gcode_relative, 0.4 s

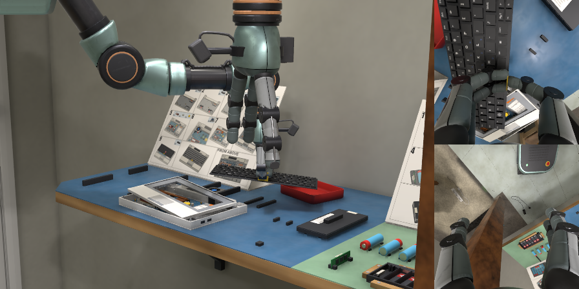R 365 -367 303, 0 0 -100, 0 100 0, 126, tips 0 -75 146, 12 74 147, -12 74 147. L 565 263 83, 5 1 -100, -36 -93 -3, 0, tips 0 8 129, 12 -5 130, -12 -5 130. Base. Camera 150 -1132 467, 21 96 -20, 98 -21 0

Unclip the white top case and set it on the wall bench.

T1 G91 G1 X-0.3 Y0.1 Z0.1
T2 G91 G1 X2.7 Y0.1 Z-7.3 A-0.8 B-3.5 C-28.0 S0.6
